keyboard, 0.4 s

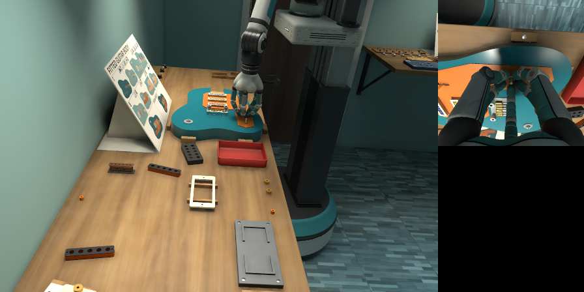R 134 537 1225, 0 100 0, -77 0 -64, 19, tips 0 -18 147, 17 -6 147, 10 15 147, -10 14 147, -17 -6 147. Base. Camera 600, 4 49 87, 100 -7 0

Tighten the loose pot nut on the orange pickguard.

> s1 q45
